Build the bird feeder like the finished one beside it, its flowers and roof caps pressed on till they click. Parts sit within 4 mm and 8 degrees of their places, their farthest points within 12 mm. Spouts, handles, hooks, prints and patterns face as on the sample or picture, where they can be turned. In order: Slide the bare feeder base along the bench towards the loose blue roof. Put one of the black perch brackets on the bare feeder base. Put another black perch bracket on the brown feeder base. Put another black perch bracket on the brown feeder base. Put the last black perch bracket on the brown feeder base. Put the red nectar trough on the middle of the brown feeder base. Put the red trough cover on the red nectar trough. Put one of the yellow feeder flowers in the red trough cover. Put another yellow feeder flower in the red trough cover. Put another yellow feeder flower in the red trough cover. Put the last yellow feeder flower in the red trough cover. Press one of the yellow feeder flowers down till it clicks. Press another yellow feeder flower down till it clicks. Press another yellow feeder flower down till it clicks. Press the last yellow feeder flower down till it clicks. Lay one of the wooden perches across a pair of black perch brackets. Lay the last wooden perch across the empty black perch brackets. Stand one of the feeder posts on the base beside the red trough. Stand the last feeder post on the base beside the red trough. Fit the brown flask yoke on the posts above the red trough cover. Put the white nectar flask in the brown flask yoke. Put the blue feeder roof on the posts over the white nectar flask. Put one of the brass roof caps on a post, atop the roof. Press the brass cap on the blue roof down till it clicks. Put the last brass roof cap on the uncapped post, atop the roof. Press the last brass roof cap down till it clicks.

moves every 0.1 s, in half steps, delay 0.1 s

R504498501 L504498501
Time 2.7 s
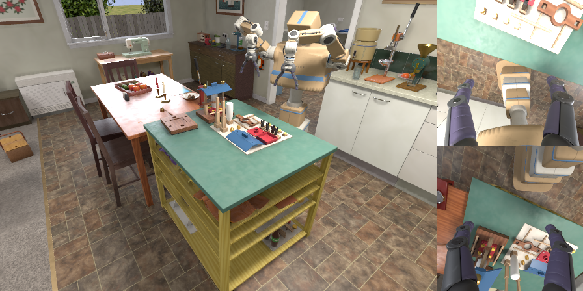C532 R557627703500600500582500443127t500426646i500574647e544550756 L608630633500600500418500557126t500575646i500426647e664556646

B500501499
B500505497
R503496500 B500511495
B500516492
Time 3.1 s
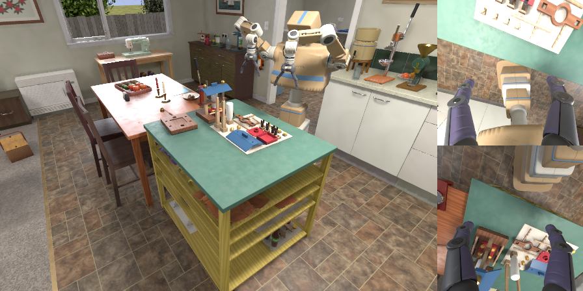C532 R557627703500600500582500443127t500426646i500574647e545550756 L608630633500600500418500557126t500575646i500426647e665556646

B499522489
B499527487
B500532484
B500537481
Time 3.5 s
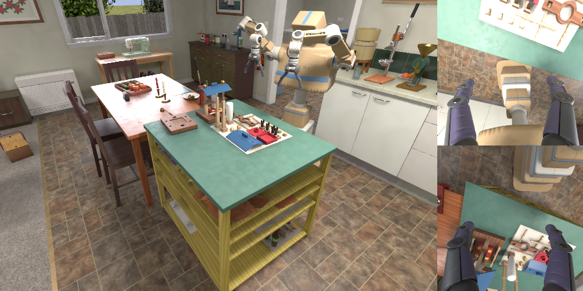C532 R565627701500600500580500440127t500426646i500574647e553550755 L614629629500600500420500560126t500575646i500426647e670556641

B499541479
B499545478
B500550475
B500555472
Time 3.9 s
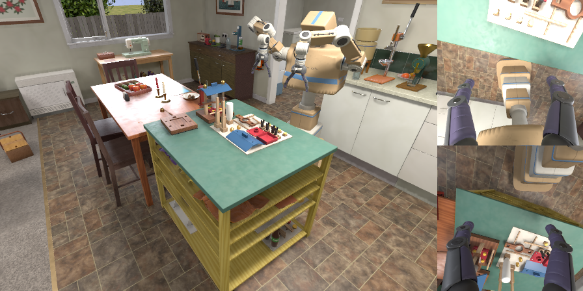C532 R579627696500600500576500435127t500426646i500574647e569550751 L623629622500600500424500565126t500575646i500426647e679556631

B500559471
B500561470
B500564468
B500567466
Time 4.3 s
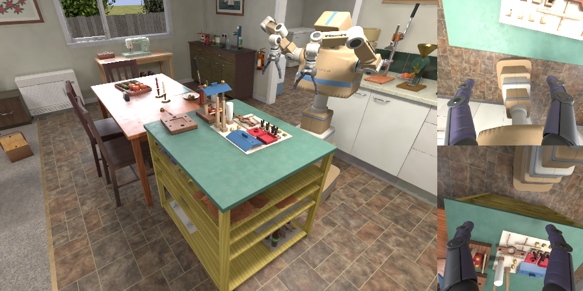C532 R597627689500600500570500429127t500426646i500574647e592550744 L635630610500600500430500571126t500575646i500426647e691556615

B500569465
B500573464
B500575463
B501574463
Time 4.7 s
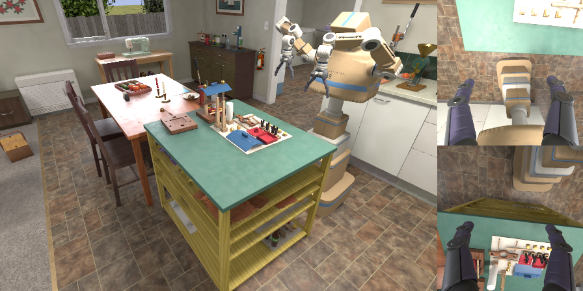C532 R618627678500600500562500422127t500426646i500574647e618550734 L647630596500600500438500578126t500575646i500426647e703556595

B501576461
B501577461
B500578461
B500578461
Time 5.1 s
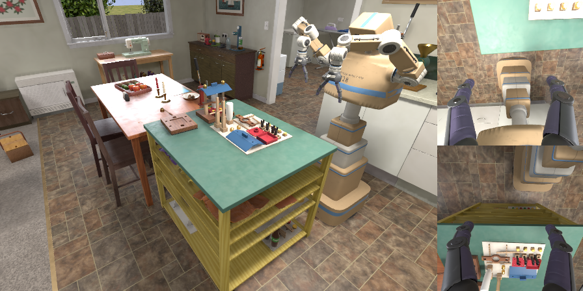C532 R639627664500600500553500415127t500426646i500574647e645550720 L659630580500600500447500585126t500575646i500426647e714556572

B500578461
B501575463
B501573464
B500571464
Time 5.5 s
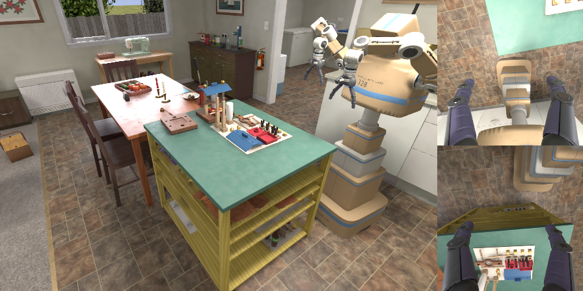C532 R659627646500600500544500410127t500426646i500574647e671550702 L669629561500600500456500590126t500575646i500426647e723556547

B500571464
B500568466
B500565468
B500562469
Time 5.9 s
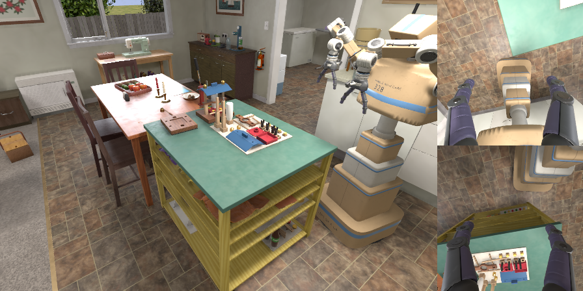C532 R675627630500600500534500406127t500426646i500574647e693550684 L676629544500600500466500594126t500575646i500426647e728556525

B500557471
B500554473
B500550475
B500545477
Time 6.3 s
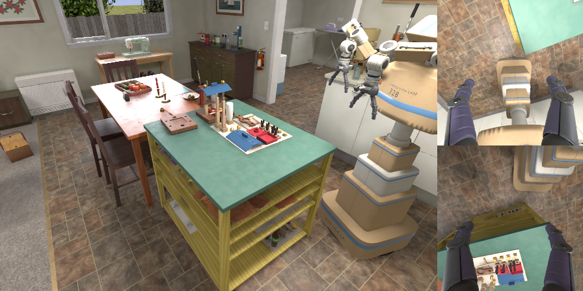C532 R686627615500600500526500403127t500426646i500574647e710550666 L680630529500600500474500597126t500575646i500426647e731556505

B499541479
B499537481
B500531485
B500526487
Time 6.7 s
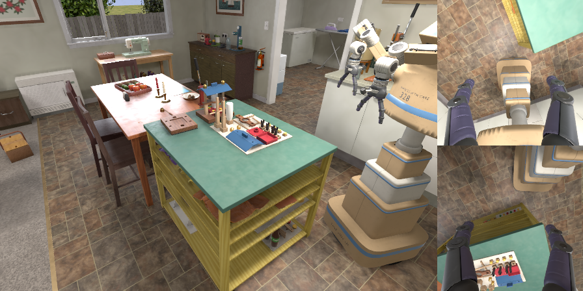C532 R694627604500600500520500402127t500426646i500574647e721550653 L683629518500600500480500598126t500575646i500426647e732556491

B500520490
B499515492
B499510495
B500505497
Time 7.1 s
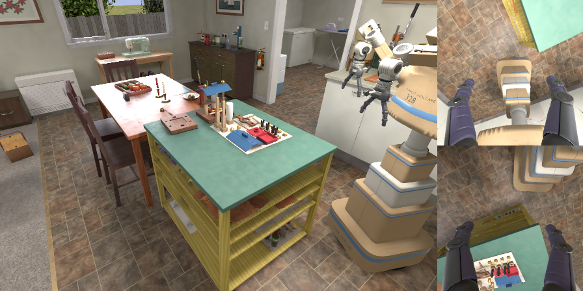C532 R697627599500600500517500402127t500426646i500574647e726550646 L684630513500600500483500598126t500575646i500426647e732556483

B501507498
B502516495
B504528491
B507541486
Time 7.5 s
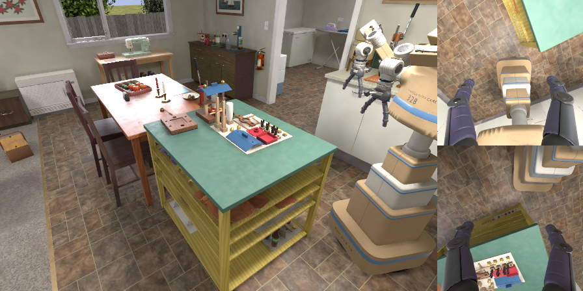C532 R698627596500600499516499401127t500426646i500574647e728550642 L683630511500600499484501599126t500575646i500426647e732556480

B508551483
B509559481
B510562480
B511564479
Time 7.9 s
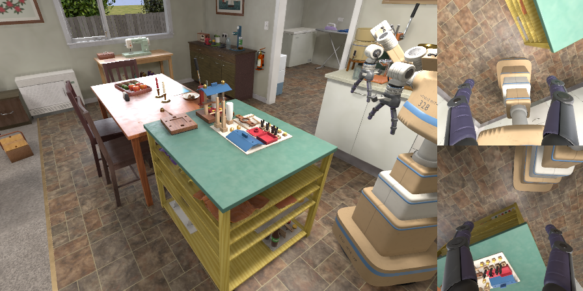C532 R701627576500600500511500401127t500426646i500574647e732550624 L682630492500600500489500599126t500575646i500426647e729556461

B510562479
B508555482
B507549484
B506539487
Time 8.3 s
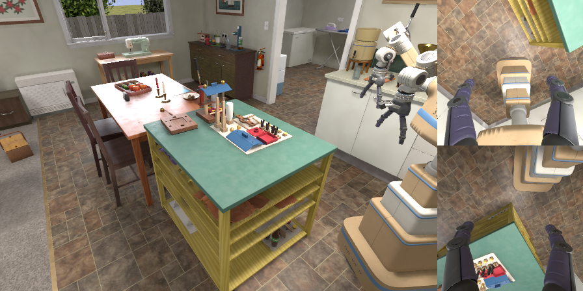C532 R703627556500600500506500400127t500426646i500574647e738550601 L680630473500600500494500600126t500575646i500426647e725556439

B504526491
B502513496
B501504499
B503502500
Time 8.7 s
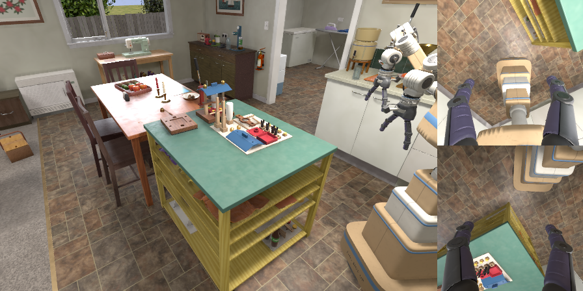C532 R704627547500600500503500400127t500426646i500574647e740550591 L679630465500600500497500600126t500575646i500426647e723556429

B505505499
B508508498
B511510497
B513512497
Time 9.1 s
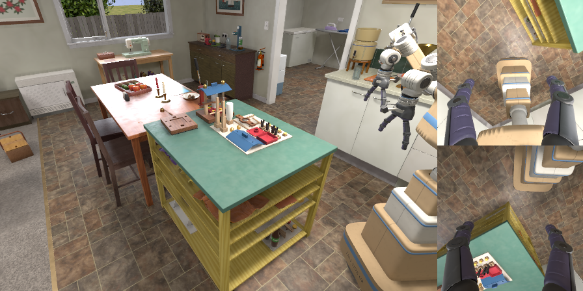C532 R702627546500600500503500400127t500426646i500574647e738550588 L676629463500600500497500600126t500575646i500426647e720556426

B515515496
B517518496
B520520495
B522522495
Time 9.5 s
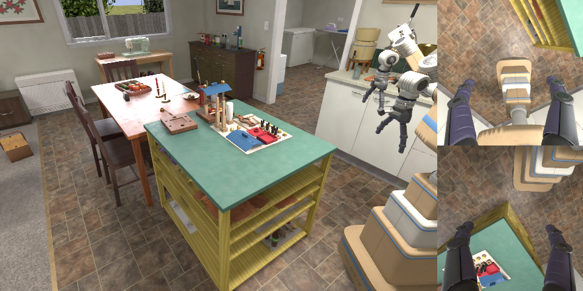C532 R696627540500600500502500400127t500426646i500574647e733550582 L670630458500600500498500600126t500575646i500426647e714556421

B525525494
B527527493
B529529493
B530530493
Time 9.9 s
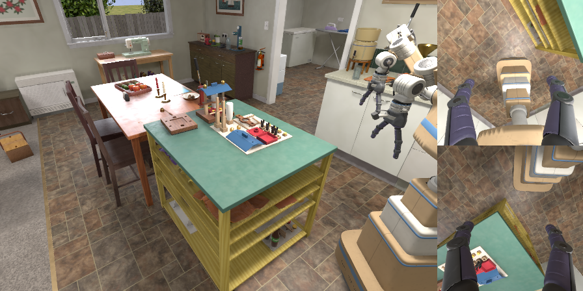C532 R687627530500600500500500400127t500426646i500574647e725550573 L659630449500600500500500600126t500575646i500426647e703556411

B533532492
B535534492
B536536491
B537538491
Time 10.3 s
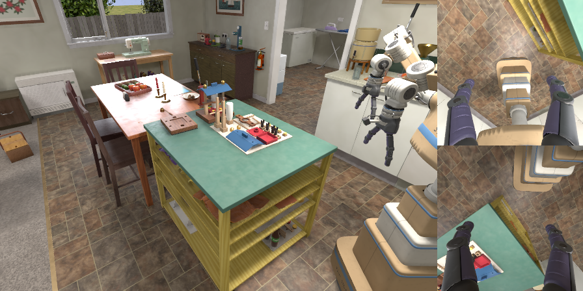C532 R674627518500600500498500400127t500426646i500574647e714550560 L644630437500600500502500600126t500575646i500426647e688556399

B540540490
B541541490
B543543490
B545544490
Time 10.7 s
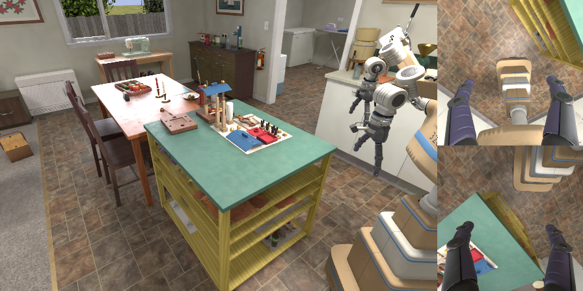C532 R660627504500600500495500400127t500426646i500574647e700550545 L627629424500600500505500600126t500575646i500426647e670556385

B547545489
B547546489
B547547489
B547547488
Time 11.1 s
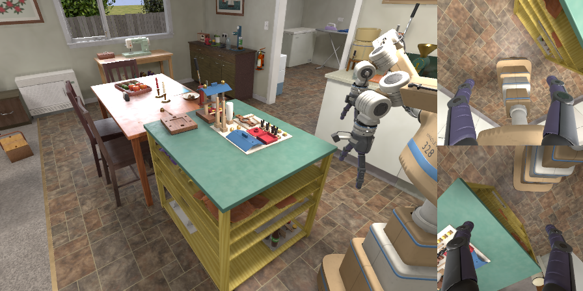C532 R641627488500600500492500400127t500426646i500574647e683550528 L606630409500600500508500600126t500575646i500426647e648556369

B549549488
B549548488
B551550488
B552551488
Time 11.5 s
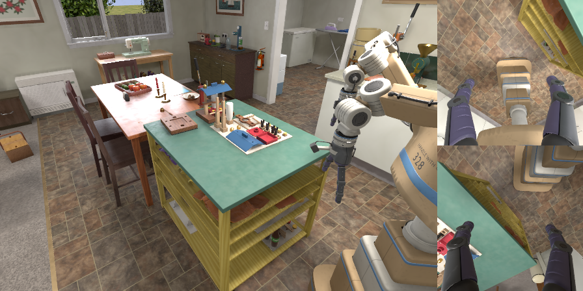C532 R622627472500600500488500401127t500426646i500574647e666550510 L584629394500600500512500599126t500575646i500426647e625556353

B550550488
B552551487
B551550488
B551550488
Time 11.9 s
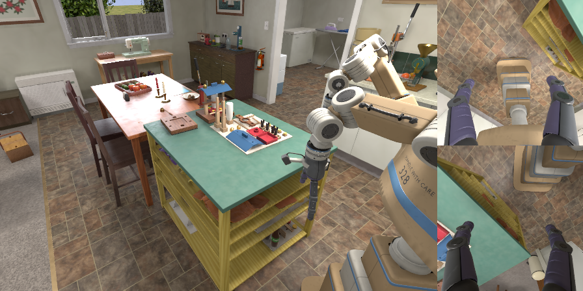C532 R600627456500600500484500401127t500426646i500574647e646550492 L560629379500600500515500599126t500575646i500426647e599556336

B550549488
B551550488
B549549488
B548548488
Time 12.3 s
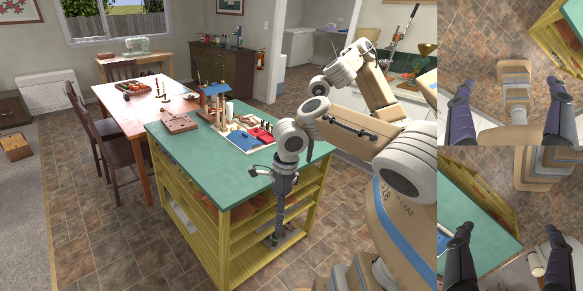C532 R578627440500600500481500402127t500426646i500574647e625550475 L535630366500600500519500598126t500575646i500426647e573556321

B548548488
B548548489
B547546489
B545544489
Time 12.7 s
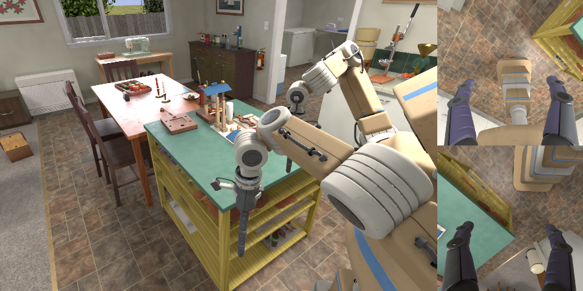C532 R557627426500600500478500403127t500426646i500574647e605550460 L512630353500600500522500597126t500575646i500426647e548556307

B544543489
B544543490
B541541490
B540541490
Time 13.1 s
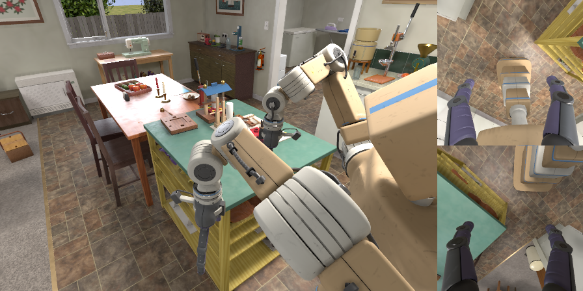C532 R538627415500600500475500403127t500426646i500574647e587550447 L490629343500600500525500597126t500575646i500426647e524556296

B538538491
B537537491
B535535491
B533533492
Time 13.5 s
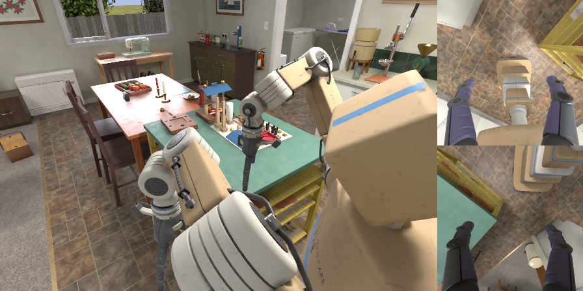C532 R521627405500600500472500404127t500426646i500574647e570550435 L471629334500600500528500596126t500575646i500426647e503556286

B531530493
B530529493
B527527493
B525525494
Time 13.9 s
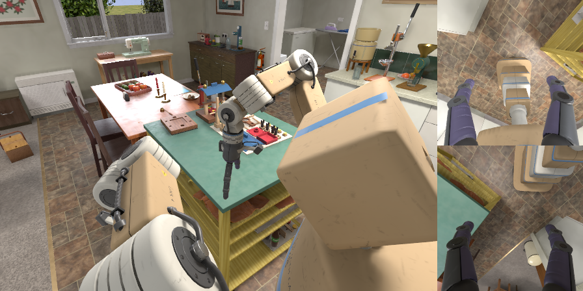C532 R507627397500600500470500405127t500426646i500574647e556550426 L455629328500600500530500595126t500575646i500426647e486556279

B523523495
B520520495
B518518495
B515515496
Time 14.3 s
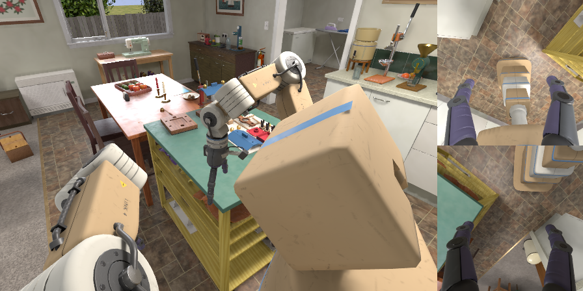C532 R496627392500600500468500405127t500426646i500574647e546550420 L444630323500600500532500595126t500575646i500426647e473556274

B513513497
B511511498
B508508498
B505506499
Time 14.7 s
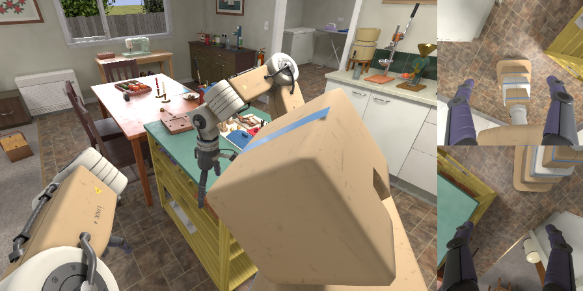C532 R491627389500600500468500405127t500426646i500574647e540550416 L437630321500600500532500595126t500575646i500426647e466556271

hold
B502501499
B506501497
B513502494
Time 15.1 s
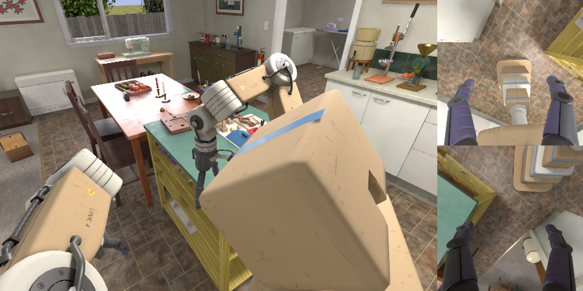C532 R490627389500600500467500406127t500426646i500574647e538550415 L436629321500600500533500595126t500575646i500426647e464556270

B519503490
B526504487
B532505484
B536505482
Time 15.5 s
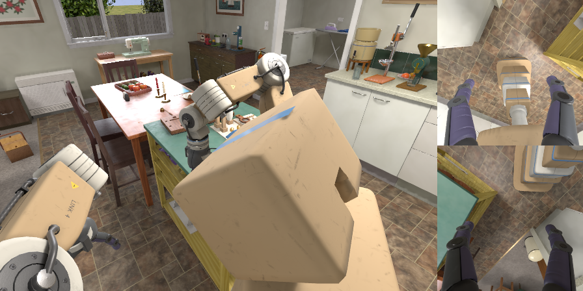C532 R483627392500600500464500407127t500426646i500574647e533550416 L428630325500600500536500593126t500575646i500426647e455556273

B540505480
B542506479
B545507478
B545507478
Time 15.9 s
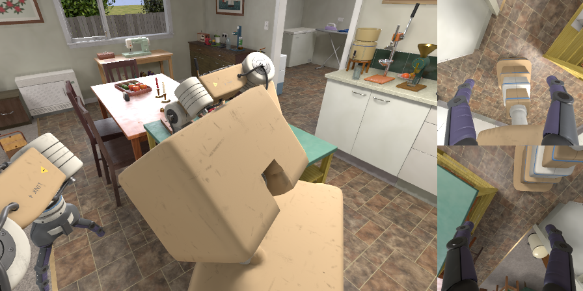C532 R472627398500600500459500409127t500426646i500574647e524550420 L413630335500600500541500591126t500575646i500426647e438556281

B545506478
B543506479
B539505481
B534505483
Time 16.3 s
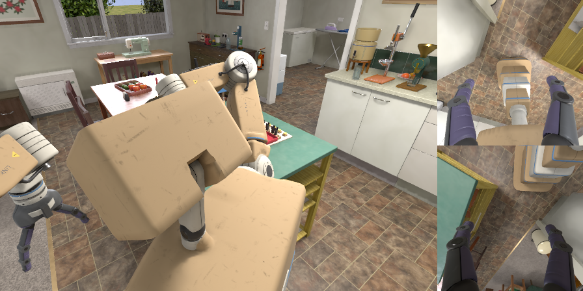C532 R460627406500600500453500412127t500426646i500574647e513550424 L397630347500600500547500588126t500575646i500426647e419556291

B529504486
B523504488
B516502492
B510501495
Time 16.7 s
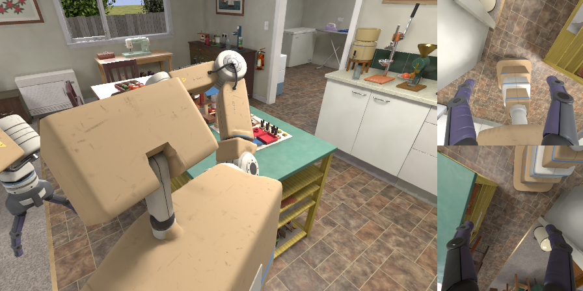C532 R453627411500600500450500414127t500426646i500574647e507550427 L388630354500600500550500586126t500575646i500426647e406556299

hold
B502500499
B504500499
B508499497
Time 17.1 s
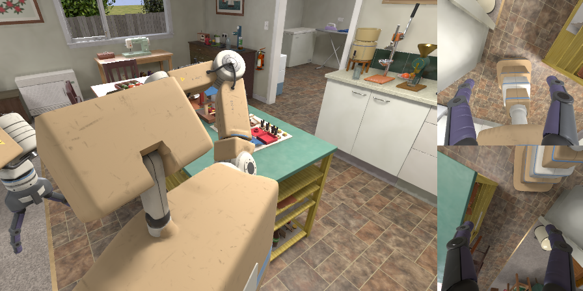C532 R453627412500600500449500414127t500426646i500574647e505550428 L387629356500600500551500586126t500575646i500426647e403556301

B512498496
B515498495
B517498494
B520497493
